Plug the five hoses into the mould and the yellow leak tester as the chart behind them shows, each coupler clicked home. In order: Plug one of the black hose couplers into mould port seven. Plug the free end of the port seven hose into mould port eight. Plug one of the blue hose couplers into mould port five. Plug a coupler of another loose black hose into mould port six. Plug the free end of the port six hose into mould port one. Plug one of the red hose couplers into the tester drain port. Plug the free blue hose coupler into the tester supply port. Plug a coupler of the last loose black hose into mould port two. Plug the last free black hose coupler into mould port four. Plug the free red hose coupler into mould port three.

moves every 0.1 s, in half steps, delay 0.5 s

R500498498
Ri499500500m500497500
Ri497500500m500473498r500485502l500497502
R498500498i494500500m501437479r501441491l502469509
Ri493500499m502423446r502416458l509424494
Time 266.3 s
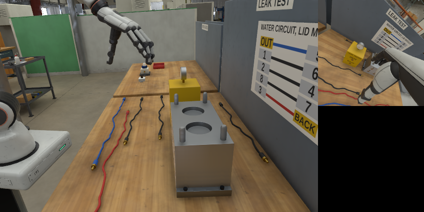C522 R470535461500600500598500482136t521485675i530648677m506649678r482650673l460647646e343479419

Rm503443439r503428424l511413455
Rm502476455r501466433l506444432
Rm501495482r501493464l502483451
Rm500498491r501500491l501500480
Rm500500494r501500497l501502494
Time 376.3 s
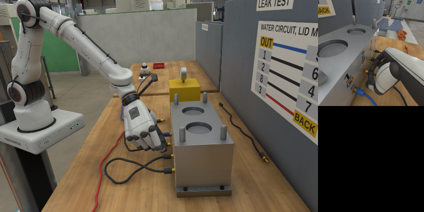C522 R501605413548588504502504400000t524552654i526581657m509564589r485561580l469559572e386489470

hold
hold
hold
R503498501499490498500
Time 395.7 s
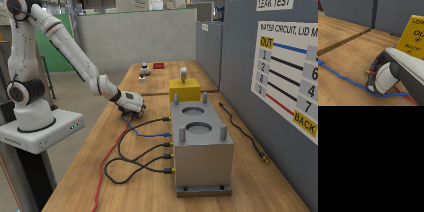C522 R460615510489587547597500523000t524551652i526580655m509562600r486557590l470556580e372482479

R500488500t505522489i504478486m500500496r500501496l500501497
R504462503t505524489i505477486m500501497
R505436502500502500500t504520491i504480489m500501497r499502498l500501498
R503420496500508504500t504516493i503483491m500502498r499502498
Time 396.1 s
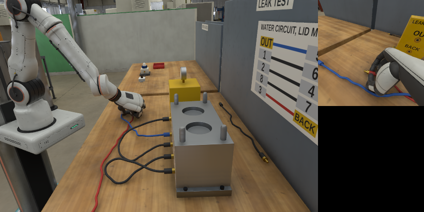C522 R460614510489587547597500523000t523551653i526580656m509562595r486558585l470558576e372482479

R501424488497516508500t504517492i503482490
R503438483495526513500t505519491i503480488r500502499
R504456480494532516500r500501500
R504468476494536516500i498481488
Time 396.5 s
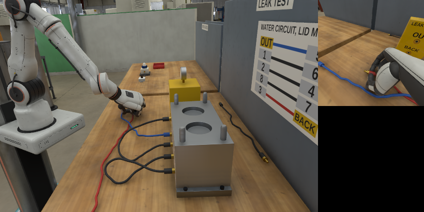C522 R461609510489587547597500523000t524551653i526580656m509562590r486559580l469559573e366480481

R504478476495536513500t505519491i502482489
R504484476496536511500
R503488474496538511500
R501490475496538511500
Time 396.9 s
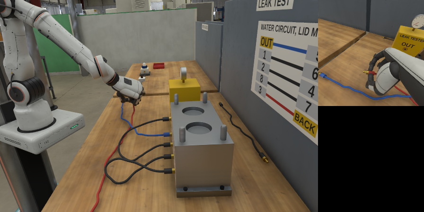C522 R462594508490587547599508508000t523551654i529580657m509564588r486561579l469560572e352478483

R502494477496536511500
R504496476497536508500
R502496477498536505500
R501498475498536505500t505518491
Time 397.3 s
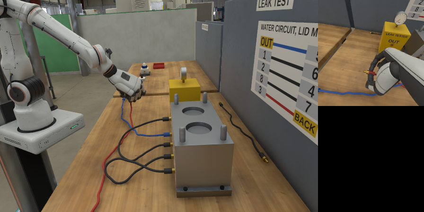C522 R463590503494588548596518479000t524551654i530580657m509564588r486561579l469560572e345478484

R501500475498538505500
R502500477497538504500
R502502477497538504500
R502504477497540504500t506518491
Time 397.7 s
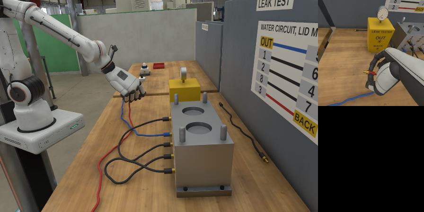C522 R464589498501588547585524453000t524551654i531580657m509564588r486561579l469560572e341478485

R504506476496544502500
R505506478494546501500
R509510478492548497500
R518514476491552495500
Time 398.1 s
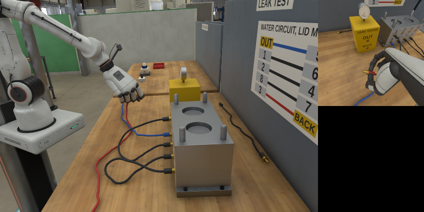C522 R465589492512589545567526431000t524551654i531580657m509564588r486561579l469560572e340478484

R529522477490550494500
R545534479489550492500
R565546483491540491500t506519491i499481488
R582556490493524494500
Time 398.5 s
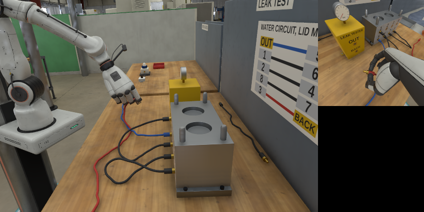C522 R467590487526590536540524411000t525551654i531580657m509564588r486561579l469560572e343478484

R577550495496510497500
R562534495t506518491i501482489
R536514496
hold
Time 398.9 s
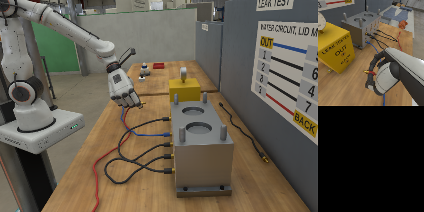C522 R477595481541589517506516402000t525551654i531580657m509564588r486561579l469560572e362479487

R499498498500500500500i496480486
Rt504516492i493484489
R497498499t503510495i495489493m500501499r499501498l500500499
Rt501508496i500493496r499501499
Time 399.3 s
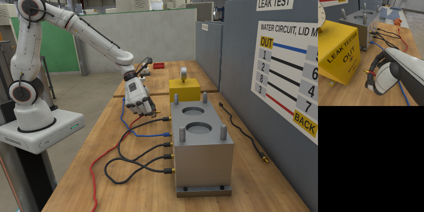C522 R492604480544589512499514401000t528551654i533580657m509564588r486561579l469560572e378484490

hold
R500498500501496502500m500499501l501500501
R506498499501490506500
R510498498500486509500
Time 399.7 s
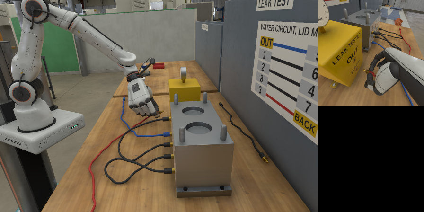C522 R493605480544589512498514401000t528550655i527579656m509564588r486561579l469560572e379484490

R510498498500484509500
R510498498500484509500
R509498496501484511500
R510498498502490508500
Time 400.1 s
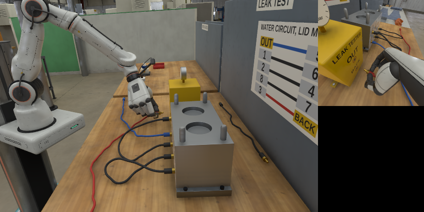C522 R494605480542590513501514401001t527550654i526580656m509564588r485562578l468560571e379484490

R513498499499496503500
R508498498
hold
R497498499
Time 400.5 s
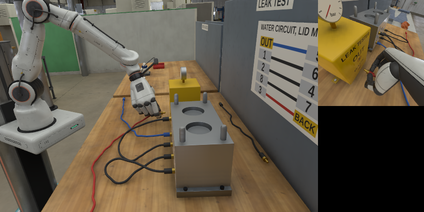C522 R496605480535592517510514402000t527550654i526580656m509564589r485562579l468560572e380485489

hold
hold
R502498499502502504500
R504498498502504508500
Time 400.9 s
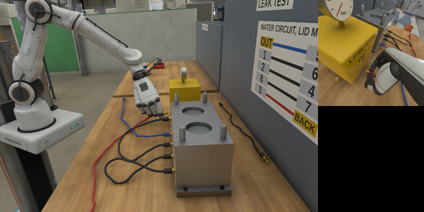C522 R498605480530594518514515402000t527550654i526580656m509564589r485562579l468560572e383486489

R505498497501506511500
R505498497500506509500t500508496
R506498499501502506500
R506498499499500503500
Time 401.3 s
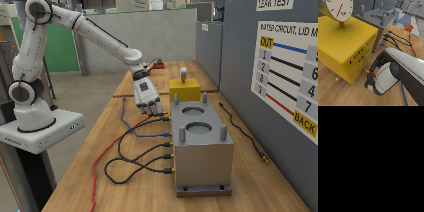C522 R498605480530594519514515402000t527550654i526580656m509564589r485562579l468560572e383486489

R505496497
R504496498
R502498499
Rt502510496i502491495
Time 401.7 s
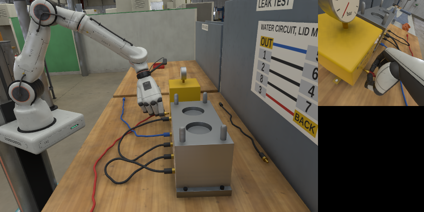C522 R500605480524595518509516402000t526550654i526580656m509564589r485562579l468560572e388488489

Rt502512495i502489494
Rt503514494i503487493
Rt503517492i503485491r500499500
R496498500t503519491i503483490
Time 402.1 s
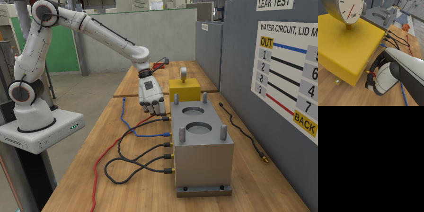C522 R501605479524596517509516402000t525550654i526580656m509564589r485562579l468560572e389489490

R491498500
R488498499t503517492i503485491
Rt502512494i502488493m500501499r500501499
R496496500t502508497i502492496l500500499
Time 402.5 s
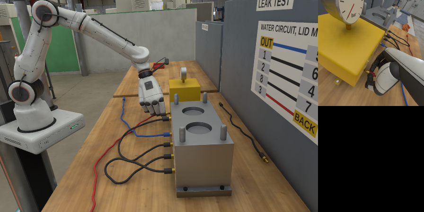C522 R501605480524596517509516402000t525550654i526580656m509564589r485562579l468560572e389489490

hold
Rl501500500
Rm500499501
hold
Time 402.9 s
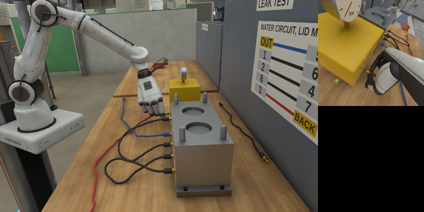C522 R500605480524596517509516402000t526551654i526580656m509564588r485561579l468560572e387488489

hold
hold
R495496498
hold
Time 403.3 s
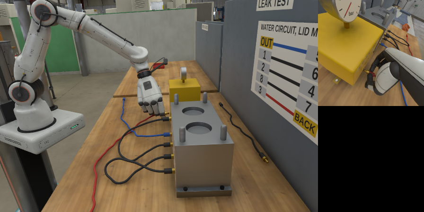C522 R499605480524596517509516402000t526550655i527580657m509564589r486562578l469560571e387488490

R497498499
hold
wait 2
R497496499502506499500
R497496499501510497500
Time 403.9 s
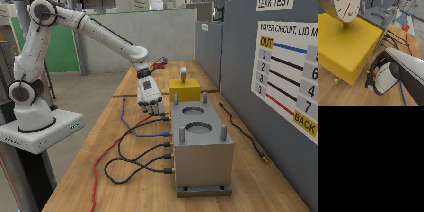C522 R499605480524596517509516402000t526550655i527580657m509564589r486562579l469560571e387488489

R497498499499512498500
R499498498499510498500
R504498498500506500500
R506498499
R506498499
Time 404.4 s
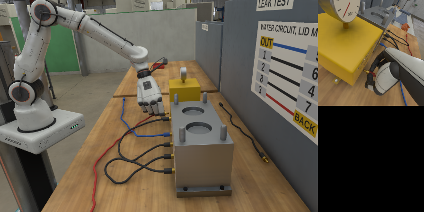C522 R499605480525595517506516402000t526550655i527580657m509564589r486562579l469560571e387488490

R504498498
hold
hold
Rt502510495i501491494r500500501
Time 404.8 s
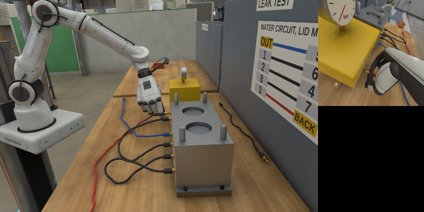C522 R500605479526595515500516401000t526550655i527580657m509564589r486562579l469560571e389489490

R500498500t502516492i502485491m500500501r500499501l501499502
Rt504524486i505478485
R504498500500504500500t505528484i506475483
R511498499500506500500t505530482i507472480
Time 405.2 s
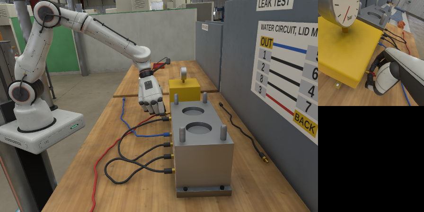C522 R501605479526595515500516401000t526550655i527580657m509564589r486562579l469560571e390489490

R515498499500506500500l500501500
R518498500500506500500r500501499
R518500500501506502500
R524496500
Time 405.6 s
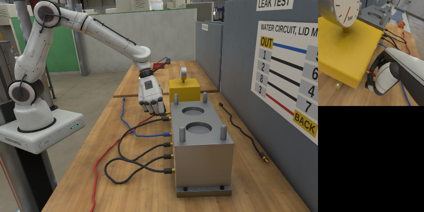C522 R501605480526595515499516401000t526551654i526580656m509564589r486561580l469559573e390490490

R523498498t504530482m500500499l501500500
R522498499
R514498498500500500500
hold
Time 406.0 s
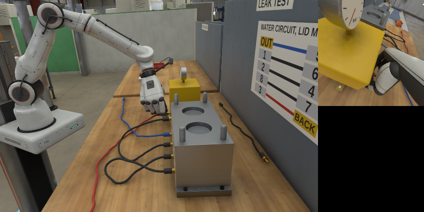C522 R503605480526595514495516401000t525551654i526580656m509564589r486561580l468560573e393491491

hold
R501498497499492498500
R489500496501486497500
R488500497
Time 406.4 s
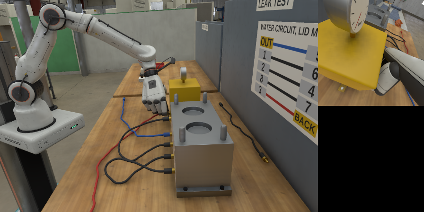C522 R505605480526595514494516401000t522552654i526580657m509564589r486562579l469560572e395493491

hold
R492498497
hold
Rt504523488i505478486
Rt501508496i502492496
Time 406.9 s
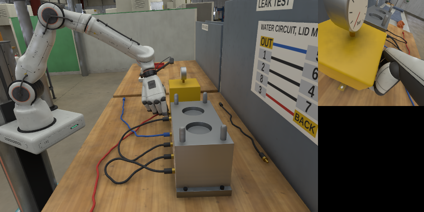C522 R505605480527595516500516401000t524551654i526580657m509564589r486562579l469560572e392491490

R495500498t500499500i500501500
Rt500499500
R497500499t500498500i499502500
R497498499t500498500i500502500
R495494498t499494500i499507500m500499503r500499502l500499502
